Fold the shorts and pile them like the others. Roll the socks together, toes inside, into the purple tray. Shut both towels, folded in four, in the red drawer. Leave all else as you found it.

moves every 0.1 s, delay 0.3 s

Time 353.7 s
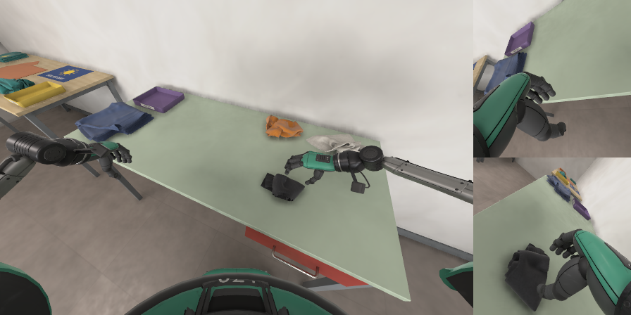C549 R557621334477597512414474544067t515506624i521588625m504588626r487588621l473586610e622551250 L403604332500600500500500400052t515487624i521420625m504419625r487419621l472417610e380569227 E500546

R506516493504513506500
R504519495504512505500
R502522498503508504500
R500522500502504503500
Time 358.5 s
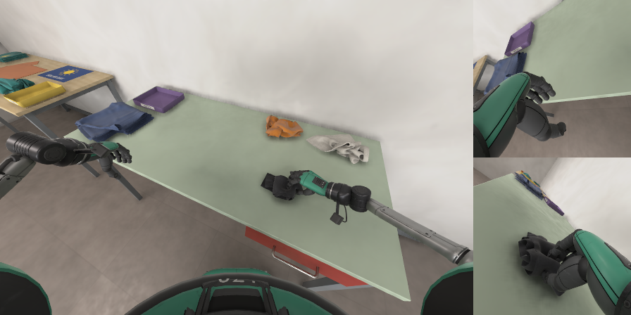C549 R556641334463587533435450557014t515529625i521557626m504559626r487558622l472590609e615574236 L403604332500600500500500400052t515487624i521420625m504419625r487419621l472417610e380569227 E500546

R499502501505500505500i499497499m500494499r500495500
R499503500506500506500m500494499r500495500e481521489
R500503500506500506500m501493499
R500503500504500504500t502519494i499488496m501495497
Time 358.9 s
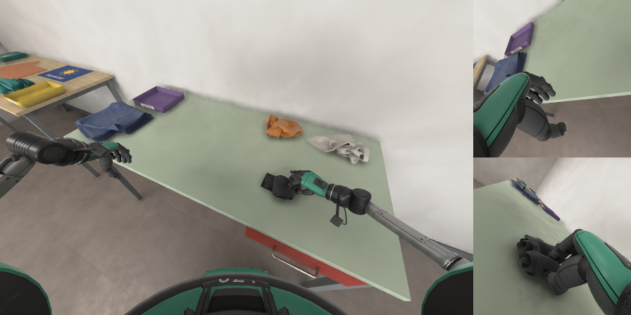C549 R556641335458583537438444554009t515530625i522554626m504554626r487552622l472590609e611579233 L403604332500600500500500400052t515487624i521420625m504419625r487419621l472417610e380569227 E500546

R499503501501500502500t504535485i498480491m501491494l501499500
R499503501t506546476i497473486m501488492l501498501
Ri497474486
Rl500498501
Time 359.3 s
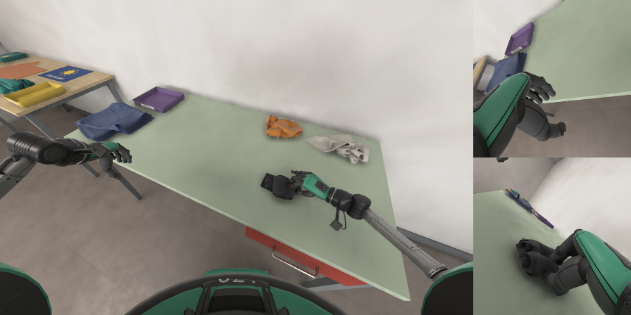C549 R556641335452576543442435550006t515529625i521551626m504551627r487548622l472590609e605586230 L403604332500600500500500400052t515487624i521420625m504419625r487419621l472417610e380569227 E500546

Rt506544476i496473485m504487493
Ri496472485l500499500
R500501501499500499500l500501500
R499499501497500497500t506544476
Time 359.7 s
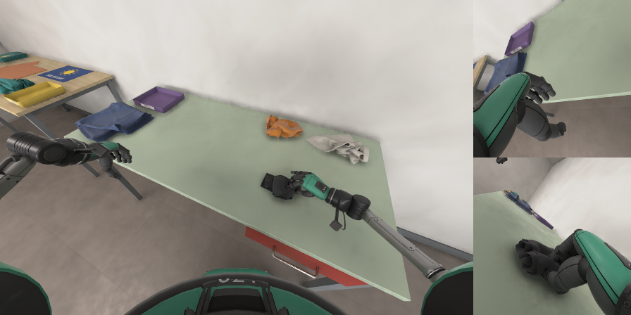C549 R555641335451576543443435550004t515532624i521551626m501551625r487549623l473588609e605586230 L403604332500600500500500400052t515487624i521420625m504419625r487419621l472417610e380569227 E500546

R499496501495500495500
R499492501494500493500
R498491501493500491500m504486493
R498489502492500491500
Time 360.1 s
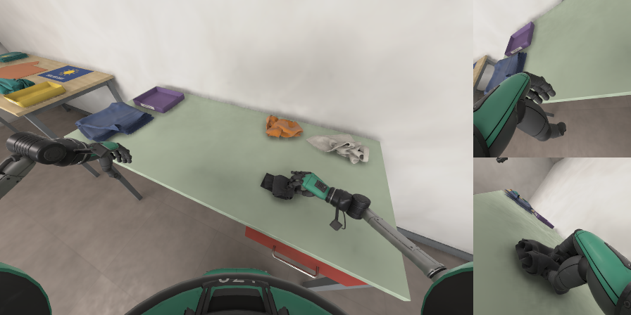C549 R555641335452577542442437551004t515533624i522552626m501551626r487549623l472587610e606585230 L403604332500600500500500400052t515487624i521420625m504419625r487419621l472417610e380569227 E500546

R498488502492500491500
R498488501492500491500m502486492
R497489500493499492500
R497489501494499493500
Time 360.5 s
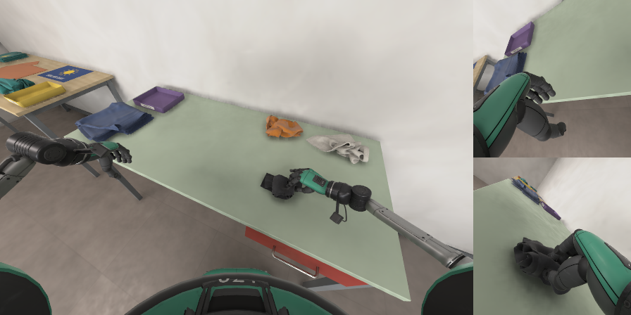C549 R555638335460585535436447556004t515533624i522552626m502551626r487549623l472587610e613576235 L403604332500600500500500400052t515487624i521420625m504419625r487419621l472417610e380569227 E500546

R497488501495500495500
R496487502496500496500
R494487501497499496500
R493487502497499496500m499486492
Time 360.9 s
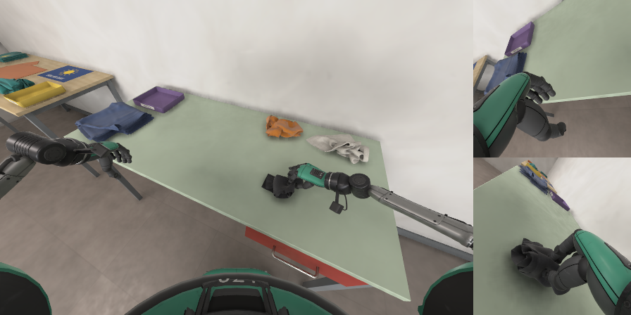C549 R554634335472593524430463561004t516533624i522551626m506551626r487549623l472588610e619564242 L403604332500600500500500400052t515487624i521420625m504419625r487419621l472417610e380569227 E500546

R492487502497499497500
R490487503497499497500
R490488503497499496500
R489489503497499496500
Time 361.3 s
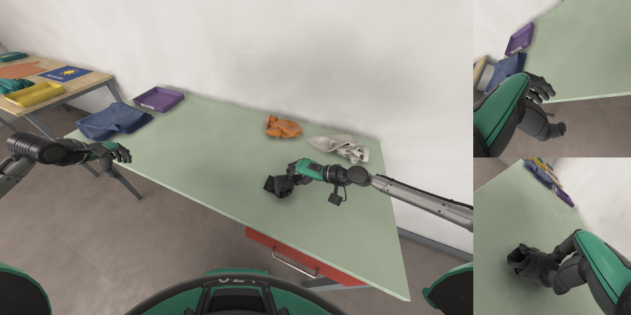C549 R552628336477595520427470562004t516532624i522551626m505551626r487549623l472588610e621558246 L403604332500600500500500400052t515487624i521420625m504419625r487419621l472417610e380569227 E500546

R489491503497499497500
R489493503497499497500e496501511
R489495504497499496500e495501513
R489497504497499496500
